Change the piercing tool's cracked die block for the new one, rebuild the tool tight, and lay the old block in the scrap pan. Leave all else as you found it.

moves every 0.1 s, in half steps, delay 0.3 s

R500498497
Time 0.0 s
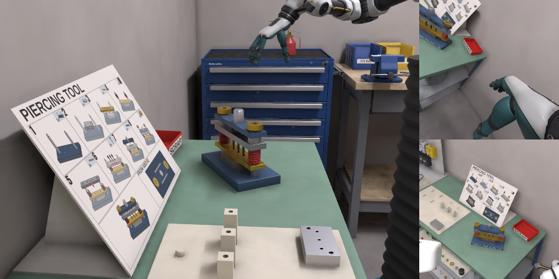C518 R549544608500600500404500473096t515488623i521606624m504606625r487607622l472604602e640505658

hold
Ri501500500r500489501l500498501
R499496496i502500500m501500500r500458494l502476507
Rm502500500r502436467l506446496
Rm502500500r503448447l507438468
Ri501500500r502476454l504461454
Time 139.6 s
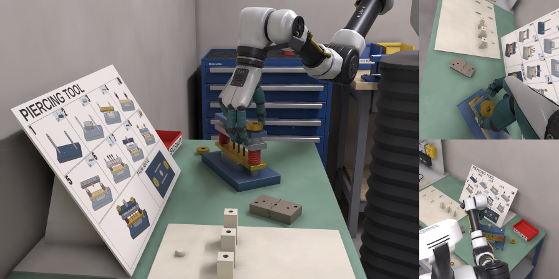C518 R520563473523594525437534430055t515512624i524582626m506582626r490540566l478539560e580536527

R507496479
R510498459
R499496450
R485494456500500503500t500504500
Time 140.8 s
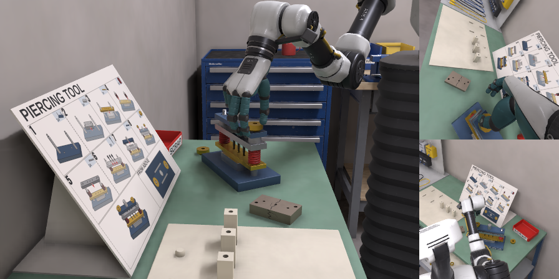C518 R520557467508599509434512426053t516513624i524582626m506582626r490540566l478539560e584539527

R507500513499434501500
R504500504500412500500
R501504501499434499500
R501510501499470499500
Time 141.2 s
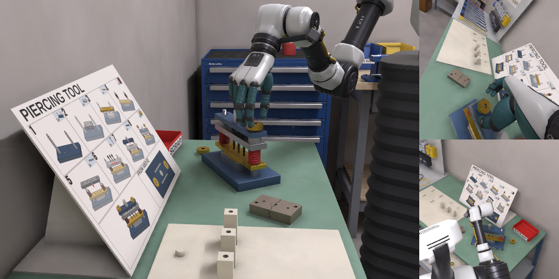C518 R522556474499600500448500415054t515512624i524582626m506582626r490540566l478539560e585548541

R504512499
R504508499
hold
hold
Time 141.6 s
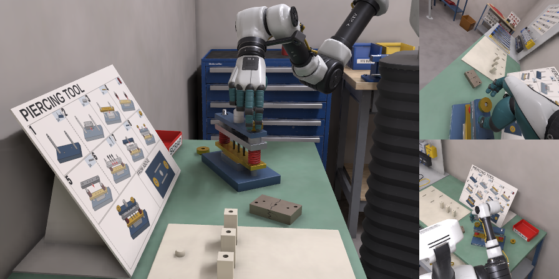C518 R522558475500600500483500401054t515512624i524582626m506582626r490540566l478539560e576545547

hold
hold
hold
R501496501
hold
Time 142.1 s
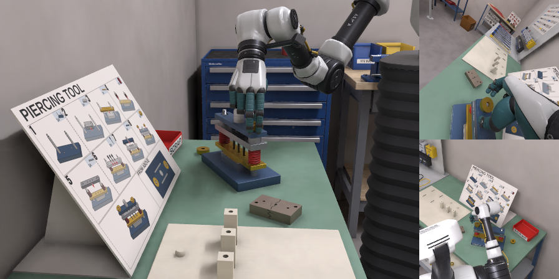C518 R522559475500600500483500401054t515512624i524582626m506582626r490540566l478539560e576545547

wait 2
R503496500500510500500
R503496500500520500500
R503496500500532500500
R503498500500540500500
R504498501500552500500
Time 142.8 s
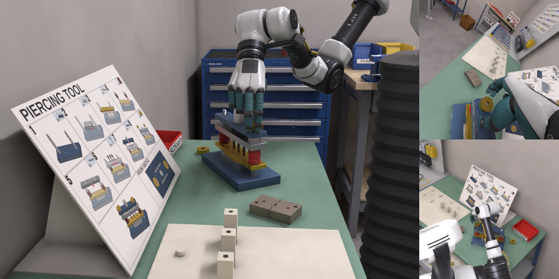C518 R521559475500600500480500402054t515512624i524582626m506582626r490540566l478539560e577545547

R503496500501558501500
R501498496507546499500
R499502490514528492500
R493508487520514483500
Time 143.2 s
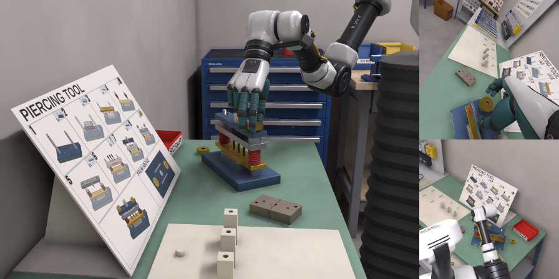C518 R521559475500600500453500412054t515512624i524582626m506582626r490540566l478539560e582548545

R490510490526504478500
R492510491528500475500
R496508487527500476500
R504504468517500486500
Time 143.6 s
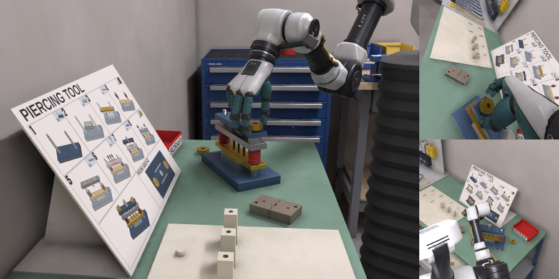C518 R521561473507599508434511426054t515512624i524582626m506582626r490540566l478539560e585545536

R505498448
R483494446t501505501
R461492457499500504500t500509501
R465484473490500510500t498510500
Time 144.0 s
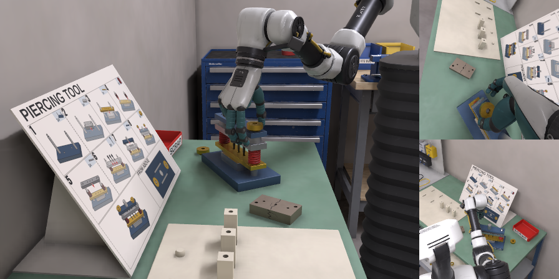C518 R520563471523594525437534430059t514508624i524582626m506582626r490540566l478539560e580534525

R483476489483500517500t496508499
R506468514477500520500t498503499
R524466538477500520500t499498500
R532472553480500520500t500497500
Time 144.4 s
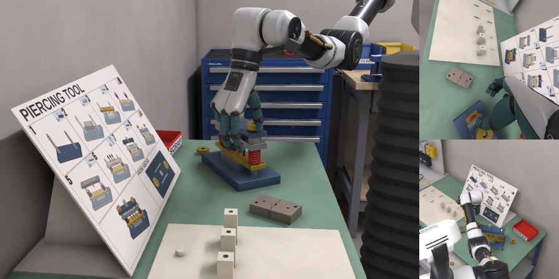C518 R515562461521595524437532430056t517511625i524582626m506582626r490540566l478539560e578526519

R536484557481500518500t499494501
R532490550484490513500t500498500
R522496537490476507500
R513500521494450503500
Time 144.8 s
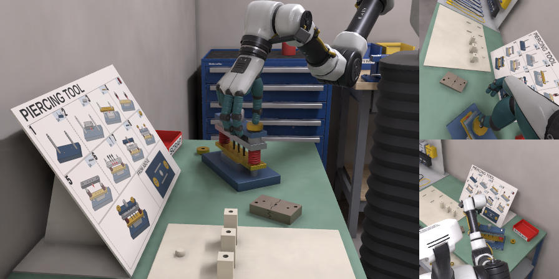C518 R517557467507599509433511426052t515514624i524582626m506582626r490540566l478539560e583539529

R506500509499418501500
R503500503500418500500
R503506500499454499500
R504512499499484499500
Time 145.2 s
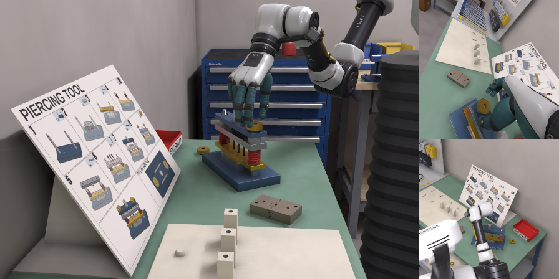C518 R521556474500600500447500415054t515512624i524582626m506582626r490540566l478539560e583547542

R504512499
R503506500
hold
hold
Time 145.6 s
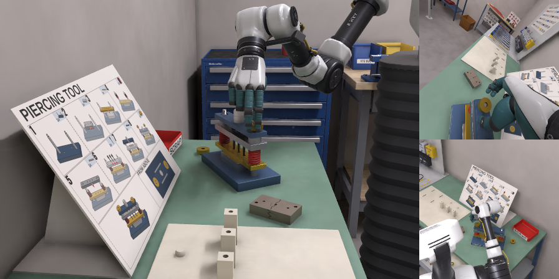C518 R521558475500600500483500401054t515512624i524582626m506582626r490540566l478539560e576545547

hold
hold
Rt500505500i500495500m500495500
hold
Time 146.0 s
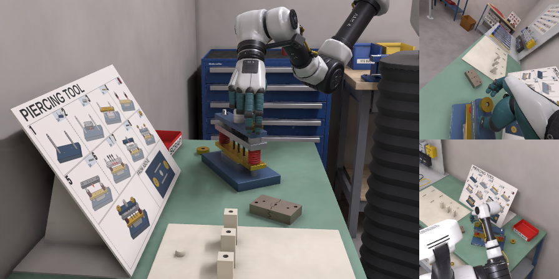C518 R521559475500600500483500401054t515512624i524582626m506582626r490540566l478539560e576545547

Rt500505500i500495500m500495500
Rt500504500i500494500m500494500
Rt500504500i500494500m500494500
Rt500504500i500494500m500494500
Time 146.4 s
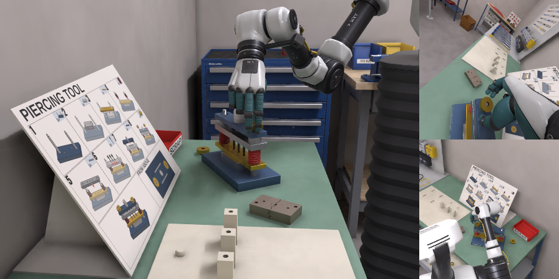C518 R521559475500600500483500401046t515516624i524578626m506578626r490540566l478539560e576545547

Rt500504500i500494500m500494500
Rt500504500i500494500m500494500
Rt500504500i500494500m500494500
Rt500499500i500494500m500494500
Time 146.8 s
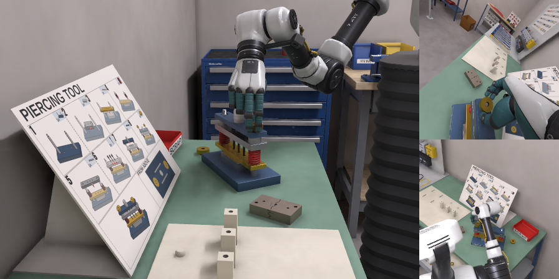C518 R521559475500600500483500401035t515521624i524571626m506571626r490540566l478539560e576545547

Rt501507498i499495498m500496498l501500499
Rt502521494i498490496m500491495r500501498l501500497
Rt503534488i498485494m500486493r500500497
R503494503500508500500t504536487i498483494m499485493
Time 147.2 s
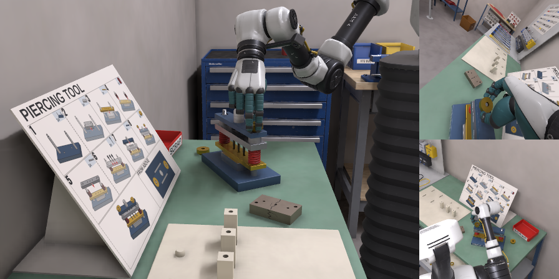C518 R521559474500600500483500401030t515521625i524566626m506566626r490540566l478539560e576545547

R504494501500546500500m499484493r500500497l501501497
R503496500500584500500i497482494r500500497
R503496500500606500500
R503496500501610501500t510534488r500501497l500500498
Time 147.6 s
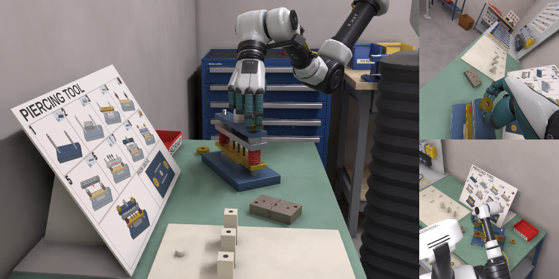C518 R521560475500600500477500403026t514525624i525566625m506565625r490540563l479539557e576545547

R501496501501612501500t514534488i496485495m500482493l500500498
R500494503501614501500t517534487m499481492r500501497l500500498
R499494507503580503500
R499496510503536503500t516534487i497489496m497477490r500501498l500501498
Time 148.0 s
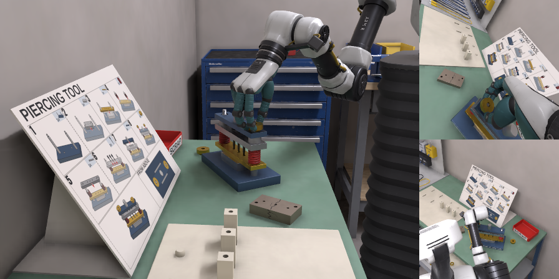C518 R522560474501600499418500443025t505525623i525563625m506567625r490541560l479540554e590549538

hold
Rt518534487i497491497m498475489
Rt497523491i498492497m499482493r500501499
R503496520t492495502i500499499m500494498
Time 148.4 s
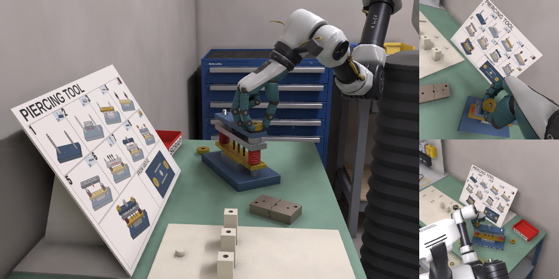C518 R522559472500600498401499484019t516529623i524558624m507570626r490542557l478541552e598547528

Rt492481507i501502501m500505501r500500501
Rt492479507i501504501m500507501r500499501
Rt490477506i500506500m500508500
Rt488466506i501517500m500513500r500499502l501498502
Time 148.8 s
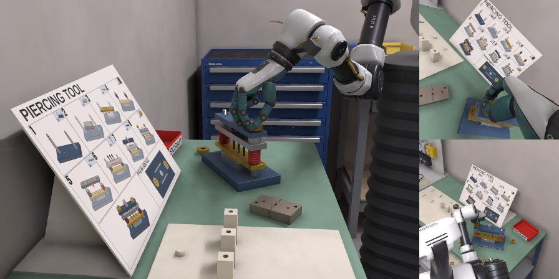C518 R521559472499600498401499485000t528548617i523557623m507566626r490543556l478541551e598547528

Rt486467503i500519500m500507499r500500504l500498505
Rt483471501i499517500r500499504
R500502497501496499500t493494500i499505500l500500503
R501498496501462499500t499505501i499499501r500498503l501500502
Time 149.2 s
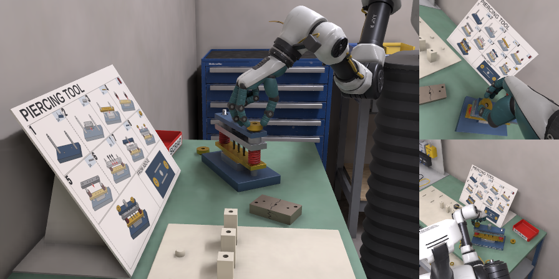C518 R522558475499600499401499487036t522523623i525570624m507578626r490541558l479540552e597547528

R503496500500418500500t503510501i500497501r500499503
R503496503500392500500l500500502
R503494503499388501500r500500502l500500502
R504492501499420501500
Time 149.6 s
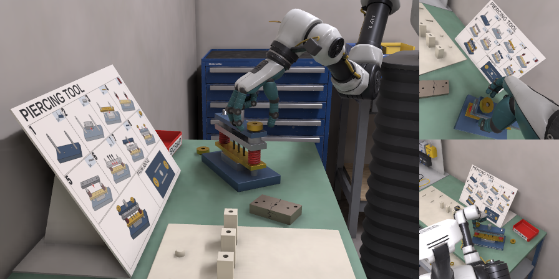C518 R521560474500600500405501469054t513510624i524580625m507579625r490540562l479539557e597547530

R504494501499462501500r500500502l500500502
Rr500501501
R504496499
Rt500502500i500498500m500498500
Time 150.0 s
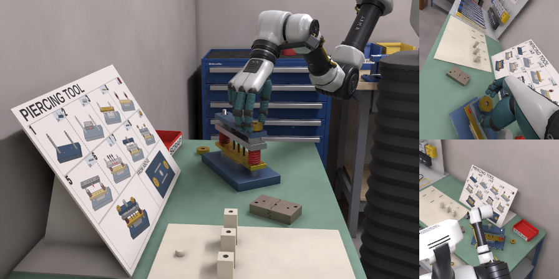C518 R521559475500600500443500418049t515515624i524579625m507579625r490539565l479539559e586549542

Rt500505500i500495500m500495500
Ri500495500
Rt500504500i500495500m500495500
Rt500504500i500495500m500495500
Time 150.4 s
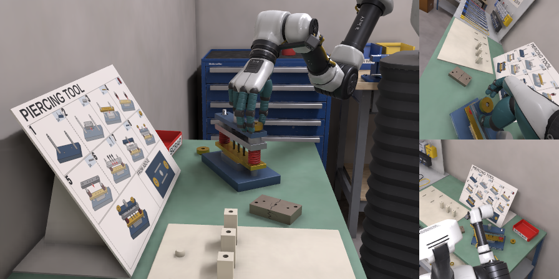C518 R522559474499600500444500417047t515516624i524578626m507578625r490540566l478539560e585549543

Rt500504500i500495500m500495500
Rt500504500i500495500m500495500
Rt500499500i500494500m500495500
Rt500499500i500494500m500495500
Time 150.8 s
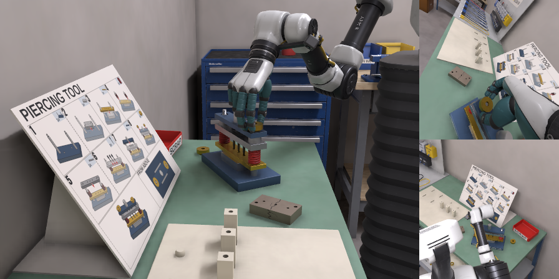C518 R521559475500600500444500417035t515521624i524571626m507571625r490540566l478539560e585549543

Rt500503500i500498500m500499500
Rt501517496i499493497m499493497r500500499l501500498
Rt503530491i498487495m499488494r500500497
R504496501500502500500t504536487i497482494m499484493l501500497
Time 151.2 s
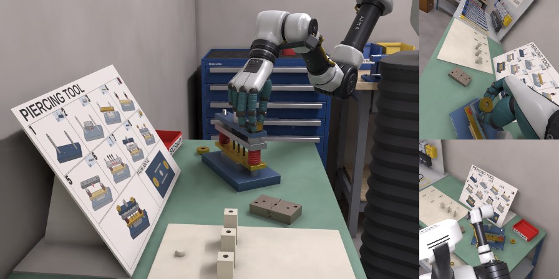C518 R521559474499600500444500417031t515521625i524566626m507567626r490540566l478539560e585549543

R503496500500532500500r500500497l501500497
R503496500500574500500i497481494m500484493r500500497
R503496500500604500500l500500498
R500496503501614501500t508534487i498484494m499482492r499500497l500500498
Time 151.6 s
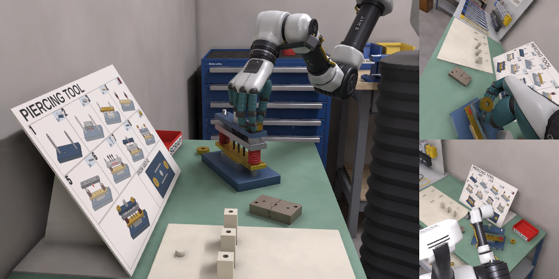C518 R521560475500600500442500419026t514524624i524566625m506566625r491540563l479539557e585549543

R499496507501588501500
R499494510503544503500t515533488i498489496m497478491r500500497l500501498
Rt519533488l500501498
Rt522533488m497476490r500501498
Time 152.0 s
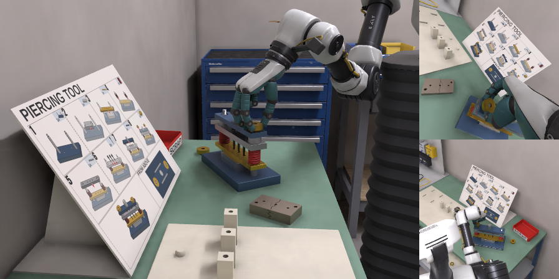C518 R522560473500600499403500475023t505526623i524560624m508569625r490540560l479539555e596548531

R498494513t519532488m498477490
Rt509515497i498495498m500489496
Rt498499500i499499500m501501500r500499501l500500501
Rt498497500i499501500m501503500
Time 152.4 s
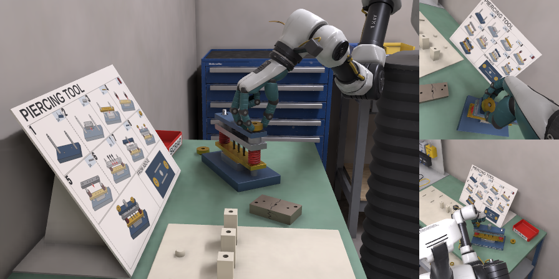C518 R522560473499600499401499485023t506527623i526561624m506569626r490541558l479540552e598547528

Rt499495500i499503500m501505500
R500496508501504499500t503489500i498512500m501511500r500500502l500500502
R503498503t507487501i499518500r500500502l500499504
R504482499t508491501i497519499m500505499r500501505
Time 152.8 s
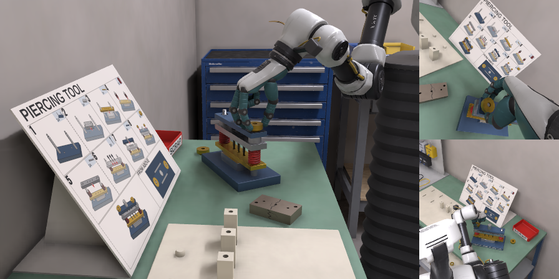C518 R522559474499600500401499486028t504524623i527564625m506571626r490540558l478540553e598547528

R503458497t507497501i498508500r500500504l501499504
R497438508i499500500r500501503l501500502
R488430525t503501500r500500502l501500502
R481440538500492500500r500500502
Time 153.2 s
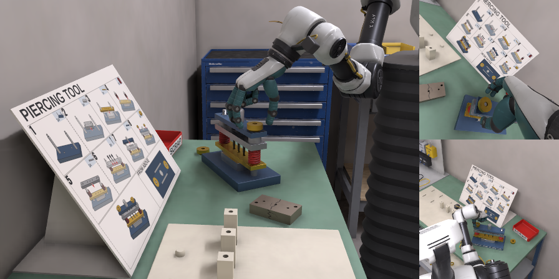C518 R521557475500600500401500487054t511513624i524583625m507581625r490540562l478539557e597546528

R476460546500478500500l500500501
R468480562500468500500
R460492579500466500500
R453498589500464500500
